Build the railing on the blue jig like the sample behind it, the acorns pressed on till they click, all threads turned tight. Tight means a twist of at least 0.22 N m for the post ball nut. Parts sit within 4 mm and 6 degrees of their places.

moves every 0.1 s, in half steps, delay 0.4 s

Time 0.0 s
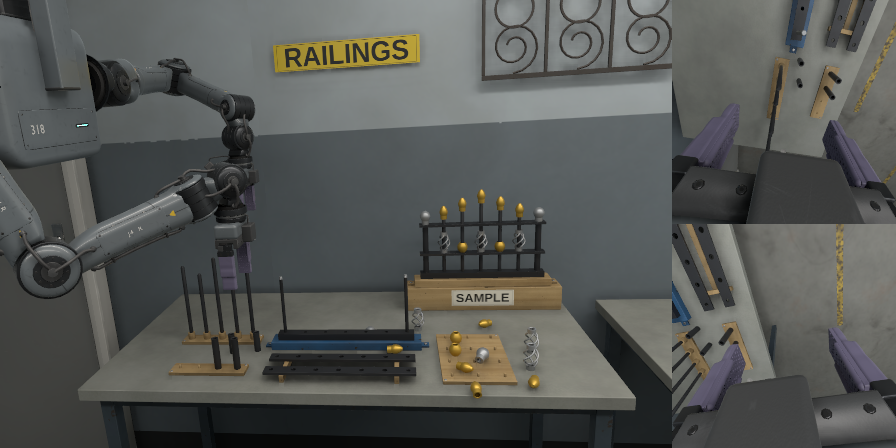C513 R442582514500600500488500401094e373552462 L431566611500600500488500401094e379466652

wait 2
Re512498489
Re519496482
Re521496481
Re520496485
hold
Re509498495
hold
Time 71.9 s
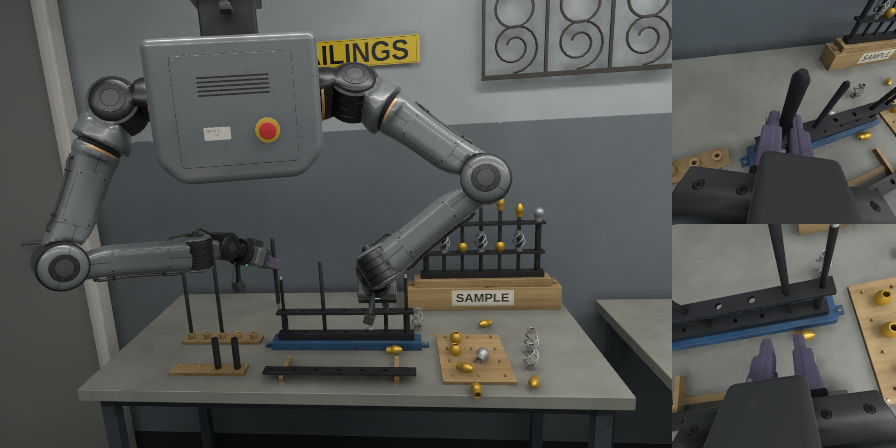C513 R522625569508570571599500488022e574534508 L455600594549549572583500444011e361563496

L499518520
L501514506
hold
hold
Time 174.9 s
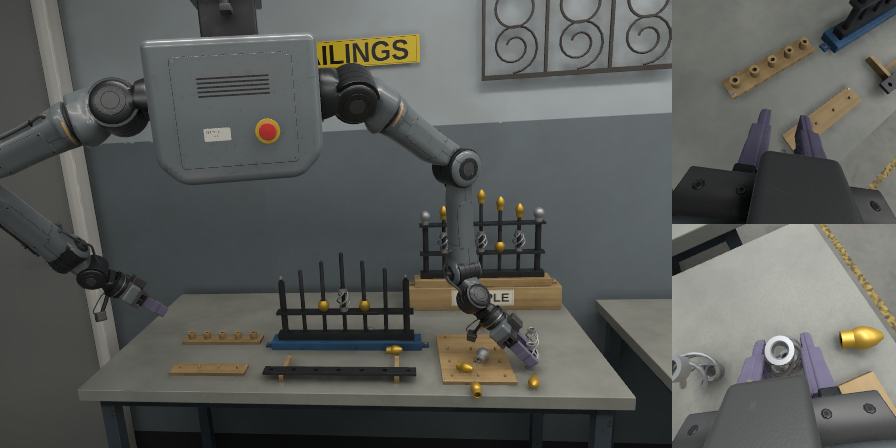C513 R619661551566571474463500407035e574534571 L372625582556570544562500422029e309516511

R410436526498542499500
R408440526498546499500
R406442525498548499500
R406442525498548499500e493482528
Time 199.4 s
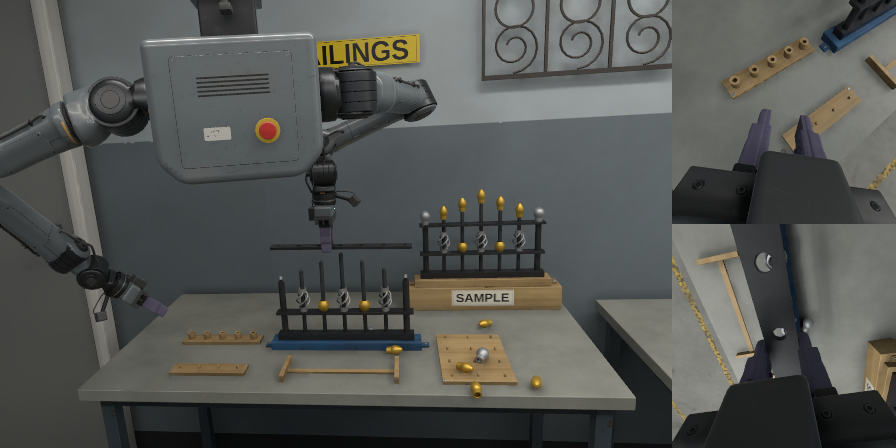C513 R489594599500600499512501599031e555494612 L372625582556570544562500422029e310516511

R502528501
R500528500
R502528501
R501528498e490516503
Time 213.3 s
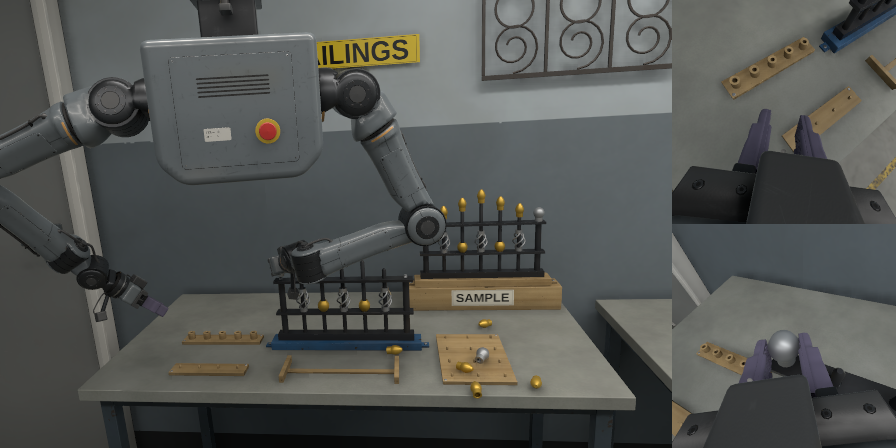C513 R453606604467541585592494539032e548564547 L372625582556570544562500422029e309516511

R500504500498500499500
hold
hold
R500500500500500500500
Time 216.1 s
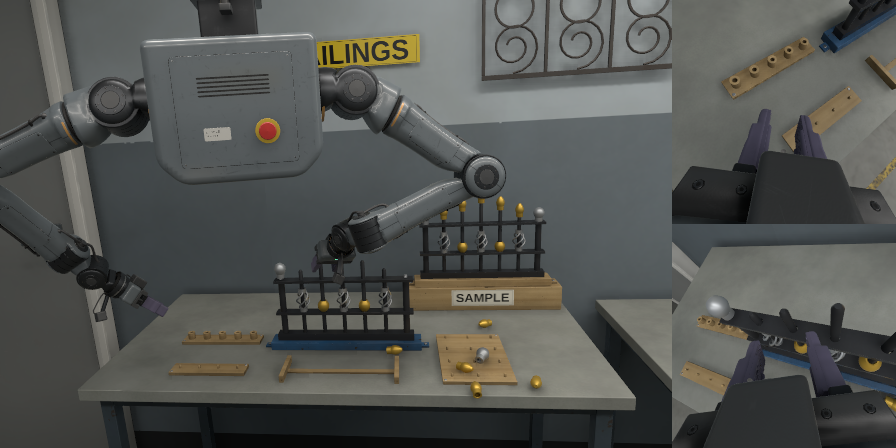C513 R488602589465564569593517532047e582533542 L372625582556570544562500422029e310516511

R614508476454516507500
R614510476454518507500
R612518474455518505500
R610526475455518502500
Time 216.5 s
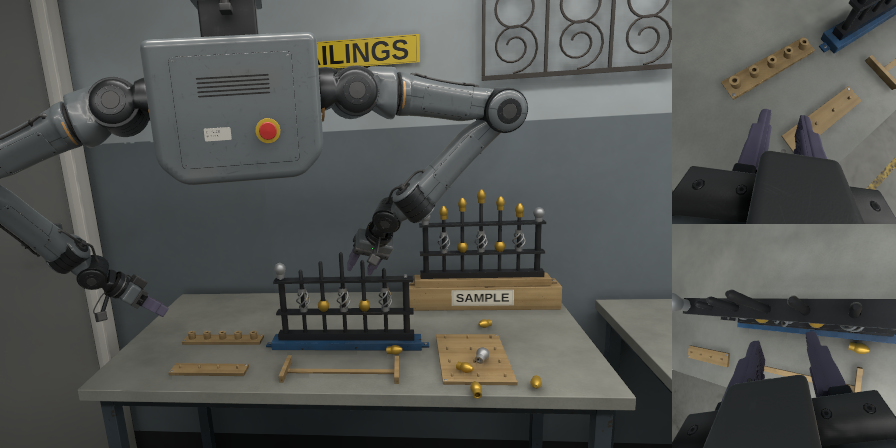C513 R510603584465579551593532516047e594497551 L372625582556570544562500422029e310516511

R607538475453520501500
R603548477454520500500
R595560476456518498500
R590568477455518495500
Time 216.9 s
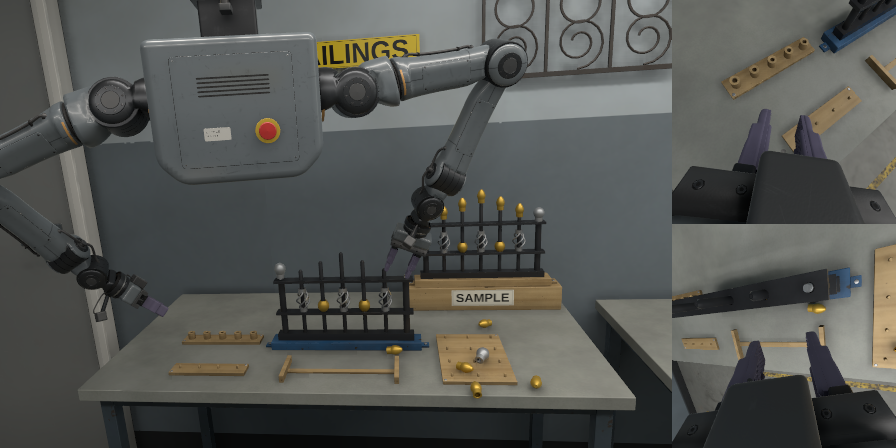C513 R538606578465591523592538490047e594474553 L372625582556570544562500422029e310516511

R584576478457518494500
R580580479458518492500
R575578480461516492500
R568574482466514491500
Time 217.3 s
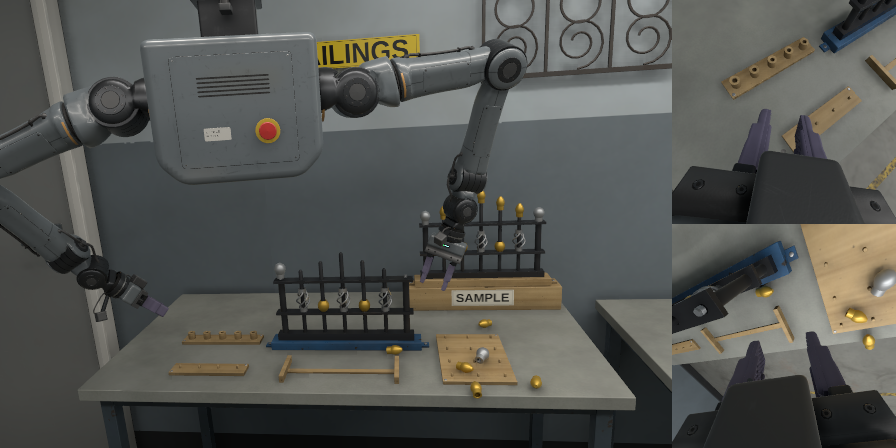C513 R558614574466594499589532467047e594478554 L372625582556570544562500422029e310516511

R559572483473510492500
R551572484484504495500
R537566486491500498500
R514550488
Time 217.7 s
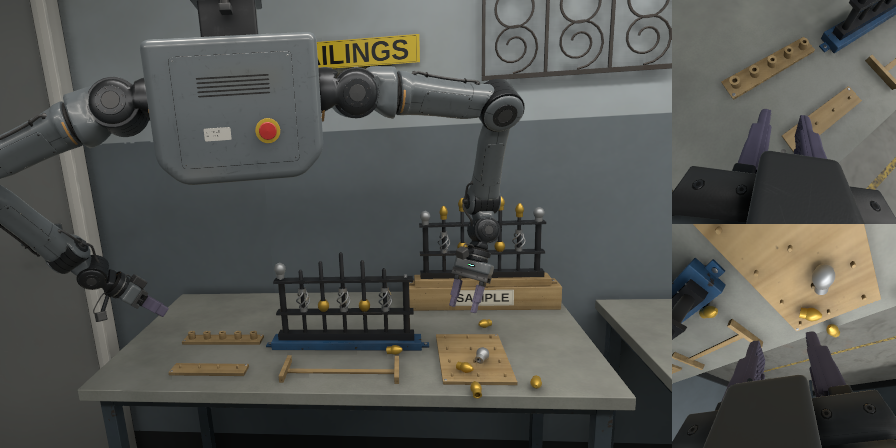C513 R579632569468590471583511445047e593502554 L372625582556570544562500422029e310516511

R499532494
R500516497
hold
hold
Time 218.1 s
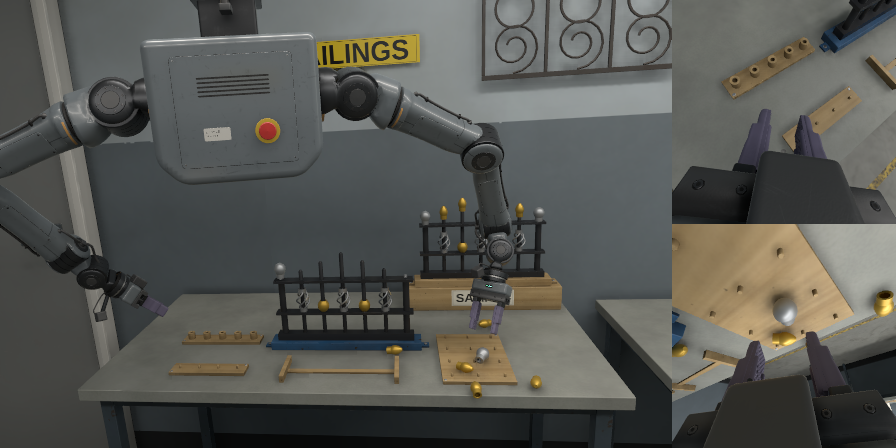C513 R590647565469586460579501439047e584526560 L372625582556570544562500422029e310516511

hold
R497514495497498500500
R495528491495498503500e465540528
R489540488493498505500e446554539
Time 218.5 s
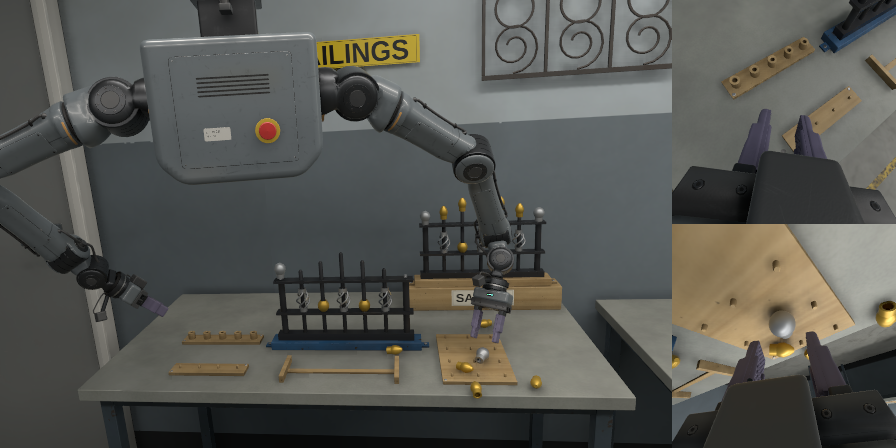C513 R590651564470586460580500440047e581530561 L372625582556570544562500422029e310516511

R490542490e437564537
R493536492e441554522
R497526495e458536515
Re478518508
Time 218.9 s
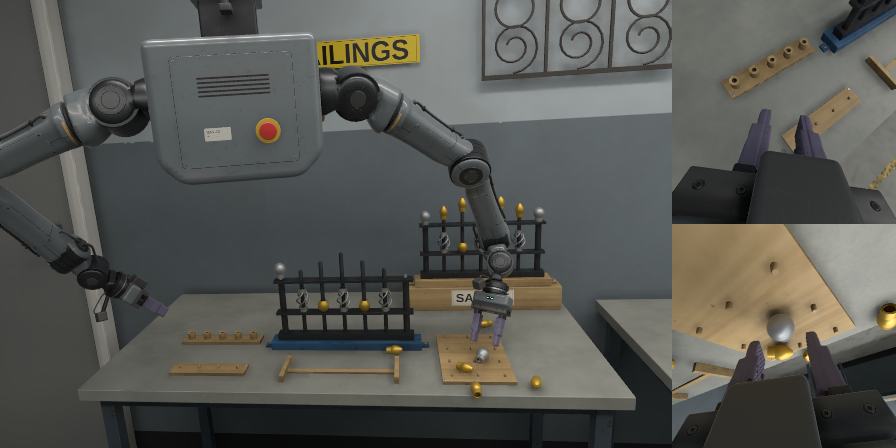C513 R590653563469586459580500440047e577534564 L372625582556570544562500422029e310516511

hold
hold
hold
R500502500500500500460
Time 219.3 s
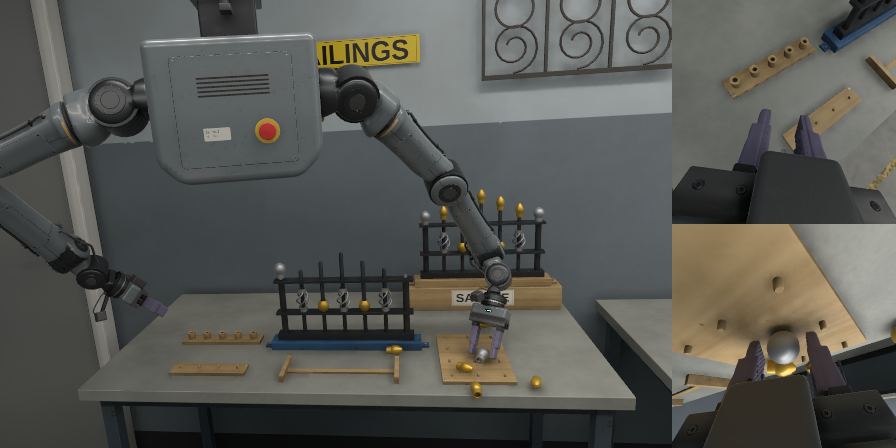C513 R588661561468584456581500441047e565545570 L372625582556570544562500422029e310516511

R500502500500500500460
R500500500500500500460
hold
R500500500500500500461
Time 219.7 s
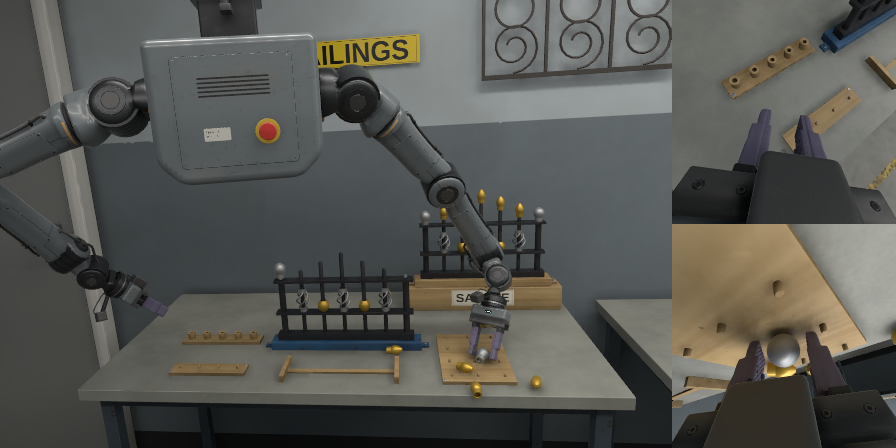C513 R588662561468584456581500441047e564546570 L372625582556570544562500422029e310516511

hold
R498498499
R497486498
R498474496
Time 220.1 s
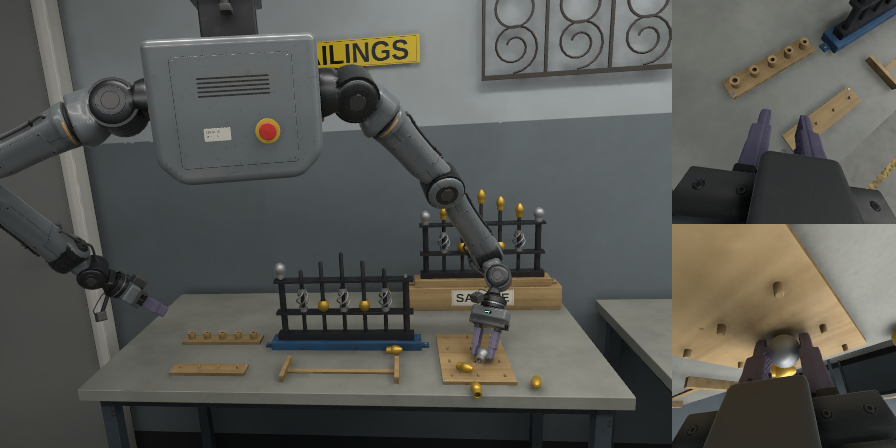C513 R588662561468584456581500441033e564546570 L372625582556570544562500422029e309516511

R494462501501498498500
R488456506504496498500
R484454510507494498500
R480458512511490496500
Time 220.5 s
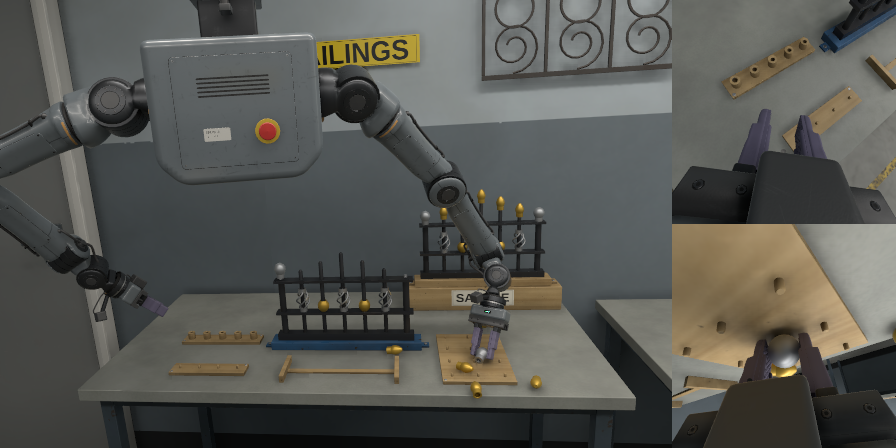C513 R587661561469584456581500441032e567544569 L372625582556570544562500422029e309516511

R474460513517484491500
R470460512523482487500
R466458514526478487500e536418475
R458450518531472486500
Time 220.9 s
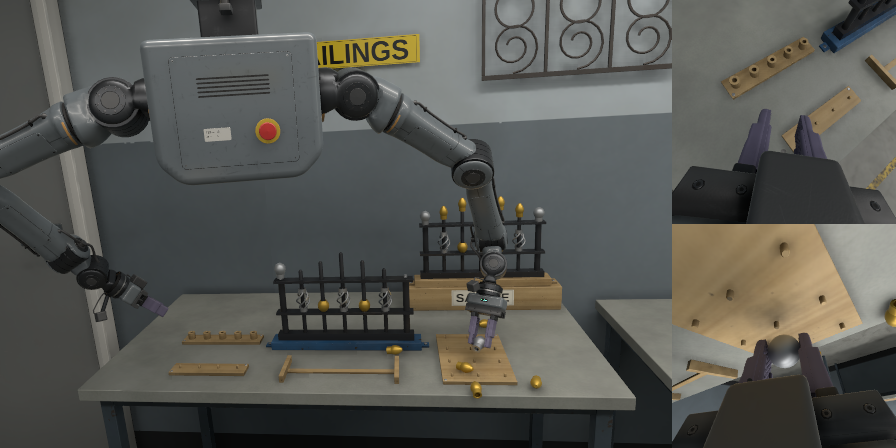C513 R585653562472586458583499444032e581531558 L372625582556570544562500422029e309516511

R449442523540466485500
R442436525546464488500
R439436526546464490500
R437436524546464493500
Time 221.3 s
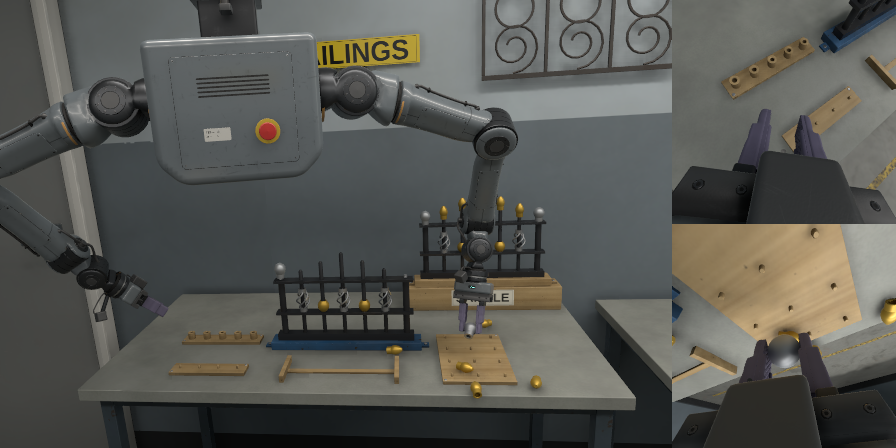C513 R580644565486594469590499456032e591513551 L372625582556570544562500422029e309516511

R437434524547464496500
R439432526546462500500
R440432527546462503500
R438434530547464505500
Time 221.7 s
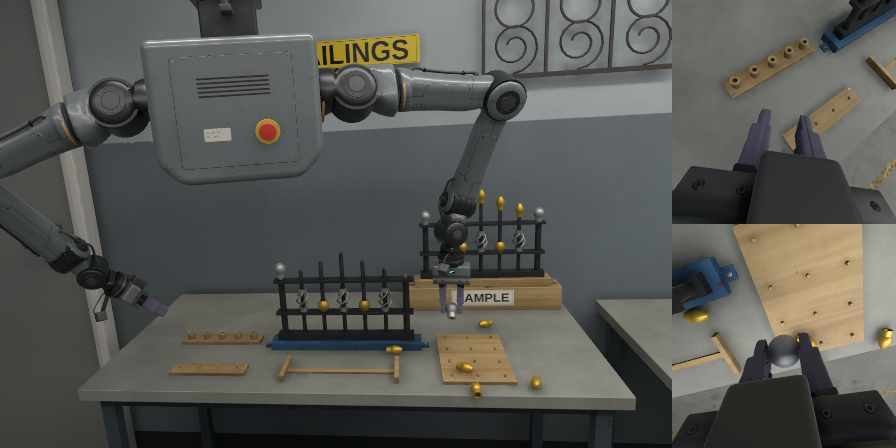C513 R568631570500600500598499481032e594491554 L372625582556570544562500422029e309516511

R440434534548464507500
R445438540547466509500
R455448546541468510500
R474470556528476510500
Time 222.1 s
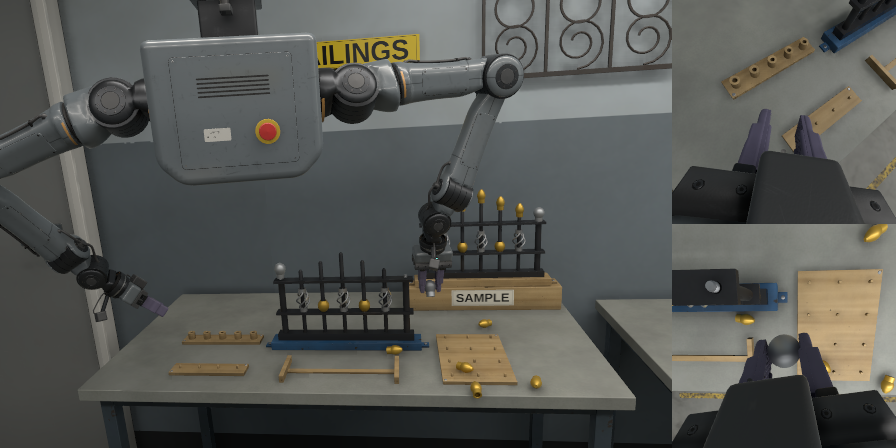C513 R554616576496594533600501508032e594482558 L372625582556570544562500422029e309516511

R492492558518486506500
R502508542510492503500
R502516520
R501510506
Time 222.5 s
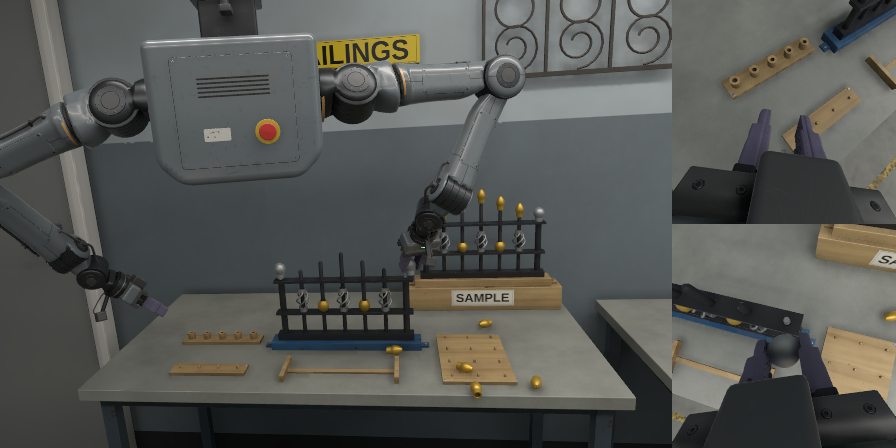C513 R543603584480578559594500533032e594485556 L372625582556570544562500422029e309516511

hold
R500500500
hold
R500502500
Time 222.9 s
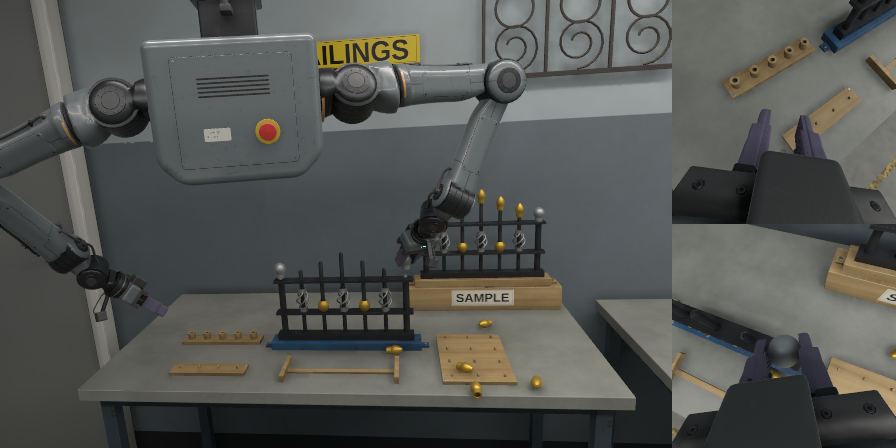C513 R542603593473572564592500540032e594487555 L372625582556570544562500422029e309516511

R500508500502500501500
R497516500
R497516500502500501500
R500510500
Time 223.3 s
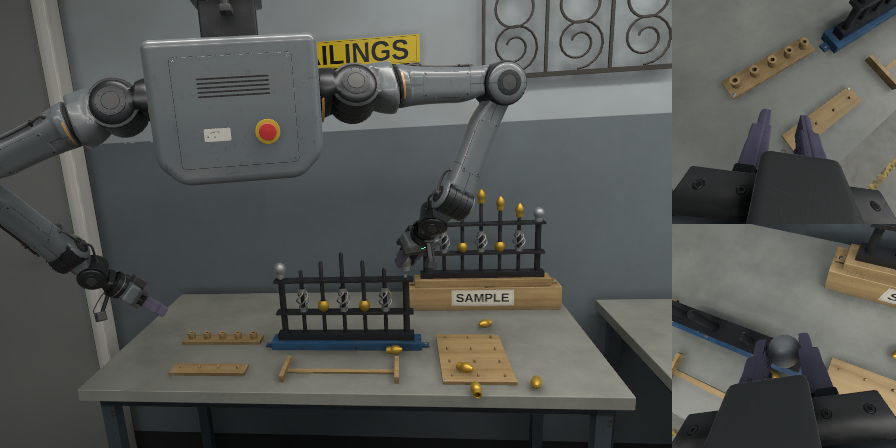C513 R542604594473572564592500540032e594487555 L372625582556570544562500422029e309516511

R502508501
R502508501
R500506500
R500502500
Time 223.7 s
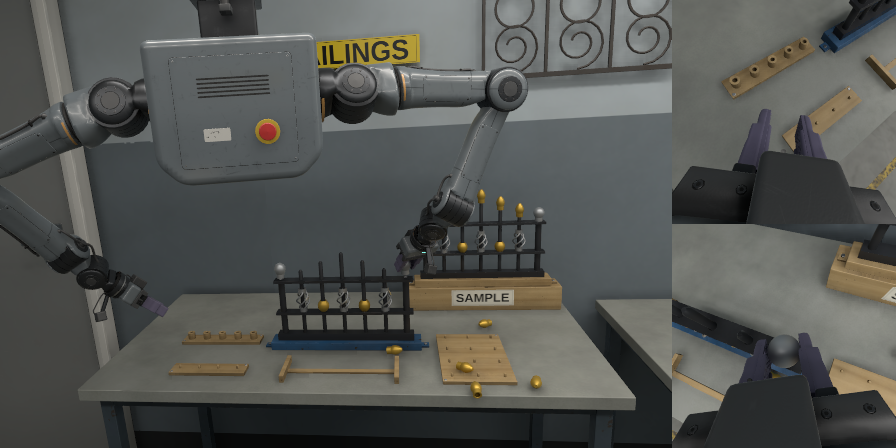C513 R541607594472571564592500540032e595491553 L372625582556570544562500422029e309516511

hold
hold
R500500500
hold
hold
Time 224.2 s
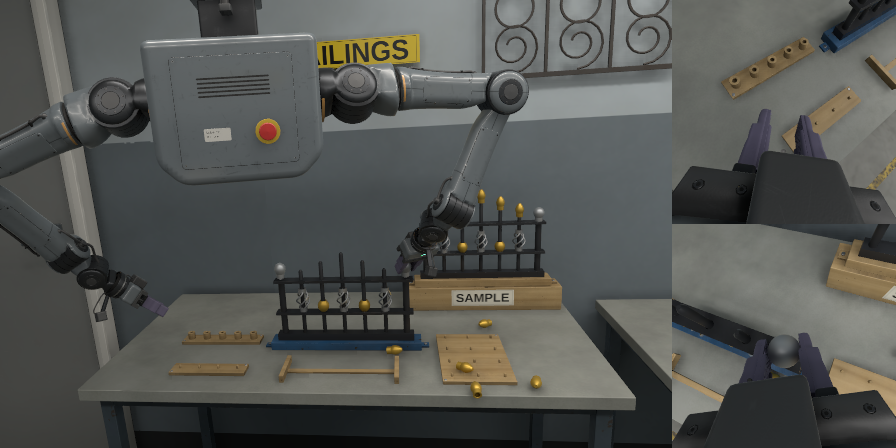C513 R542608594472571564592500540032e595492552 L372625582556570544562500422029e309516511

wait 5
R500500500500500500511
hold
hold
hold
hold
R501494496
R504486488
R509474479
R511462473
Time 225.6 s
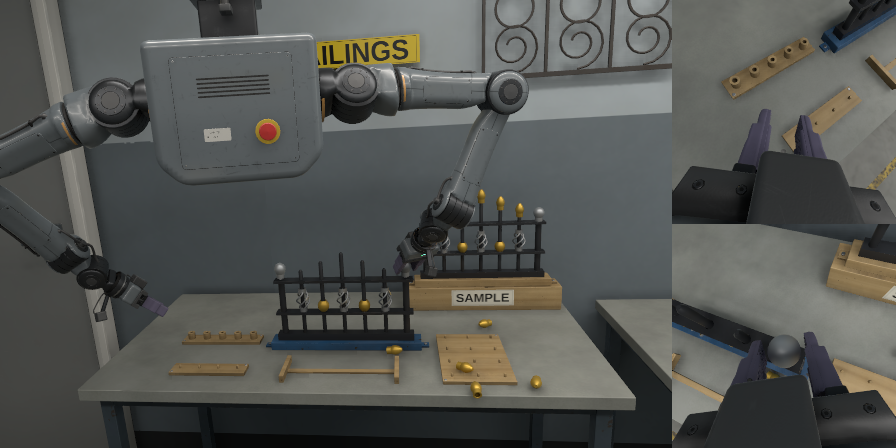C513 R542608594472571564592500540043e595492552 L372625582556570544562500422029e309516511

R511462476
R508474483
R503486492
hold
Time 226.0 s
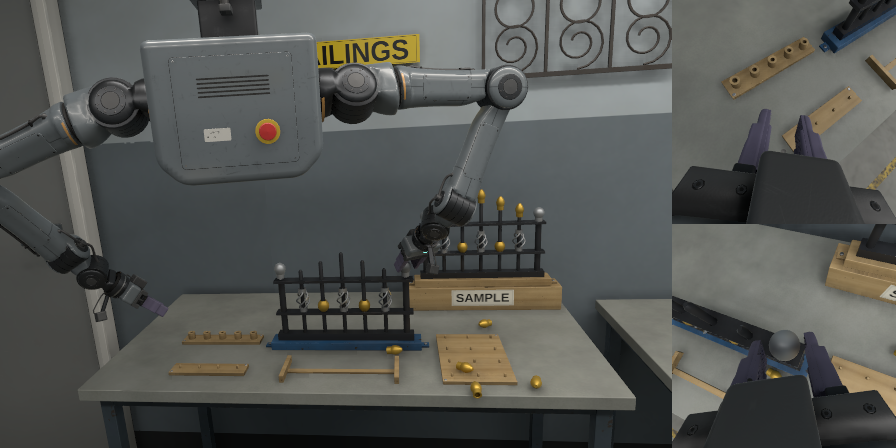C513 R543605591472571564592500540043e594489554 L372625582556570544562500422029e309516511

hold
hold
hold
R500498500 L500498500
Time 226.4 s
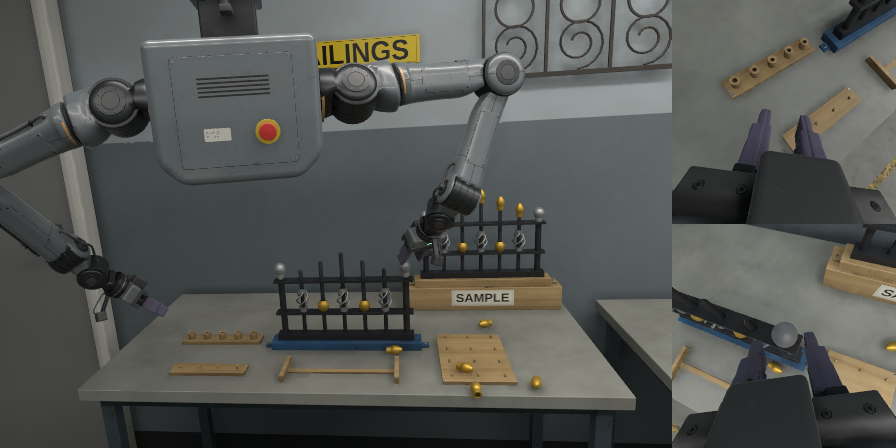C513 R544599587472571564592500540043e594483557 L372625582556570544562500422029e309516511

R500488500e500488500 L500486500e500486500
R501472498e501472498 L500470500e500470500
R500458500e500458500 L500458500e500458500
R500450500e500452503 L500452500e497452500
R500450500e499452504 L500452500e497452500
R500460500e500460500 L500460500e500458500
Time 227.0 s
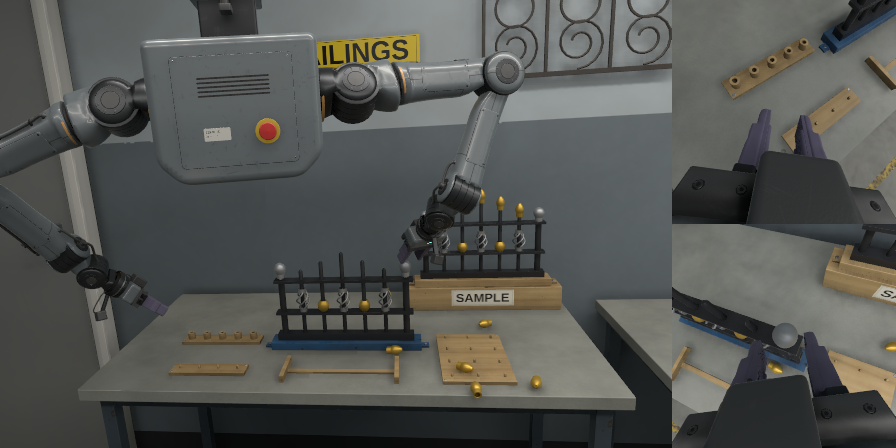C513 R544598587472571564592500540043e594482557 L372624582556570544562500422029e309515511

R500474500e502474494 L500474500e504472498
L500490500
hold
hold
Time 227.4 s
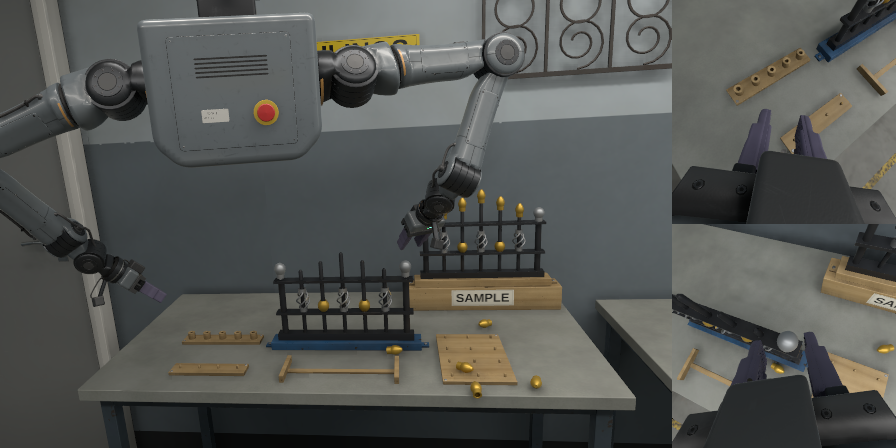C513 R544587587472571564592500540043e594472557 L372613583556570544562500422029e309505511

hold
hold
hold
R496500502500498500500
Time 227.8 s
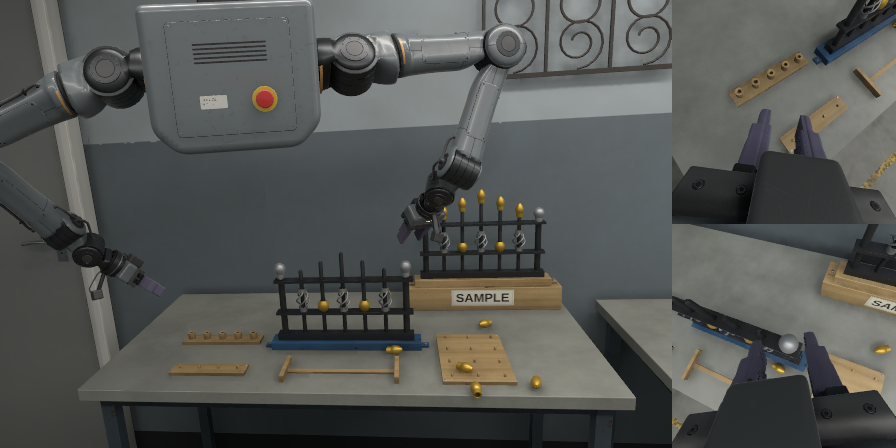C513 R544584587472571564592500540043e594468556 L372610582556570544562500422029e310501511

R489500507497494500500
R481500511492488501500
R474502513487482500500
R472502513484478500500
R471500510481476498500
